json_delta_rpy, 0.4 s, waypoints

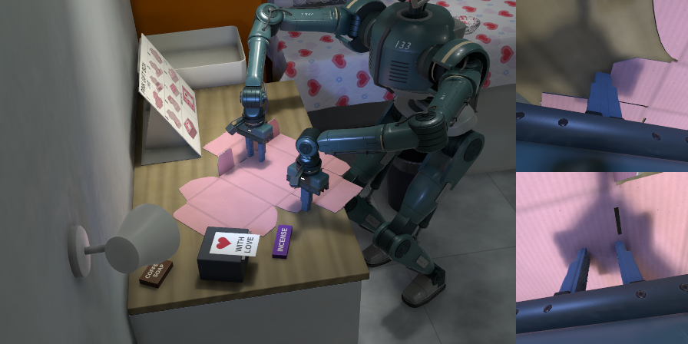R 524 -121 15, 2 0 -100, 32 -95 0, 36. L 532 170 13, 9 2 -100, 31 -95 1, 0. Base. Camera 1229 1227 1102, -37 -71 -60, -86 51 -7

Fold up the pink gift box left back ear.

{"right": {"position": {"x": -3.0, "y": -2.4, "z": -21.9}, "rotation": {"roll": -0.4, "pitch": 0.6, "yaw": 0.0}}, "left": {"position": {"x": 7.4, "y": -17.2, "z": 34.3}, "rotation": {"roll": -0.6, "pitch": -0.2, "yaw": -0.2}}, "base": {"forward": 0.0, "left": 0.1, "turn_left": 0.0}}
